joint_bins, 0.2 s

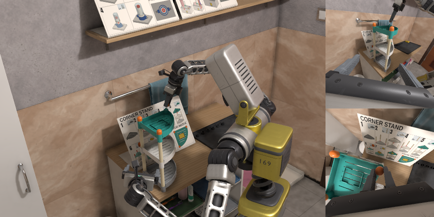R joints 116 30 -89 93 -83 91 55, 494 -96 374, 35 5 -94, 15 -99 0, 22. L joints -20 50 44 116 -55 76 -64, 356 320 293, 48 -84 -24, -88 -45 -17, 110. Torso joints 410. Base. Camera -363 1192 1171, 50 -73 -47, -84 -54 -6

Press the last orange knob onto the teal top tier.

126 127 127 126 127 127 127 1 128 128 128 128 128 128 128 255 128 128 128 128
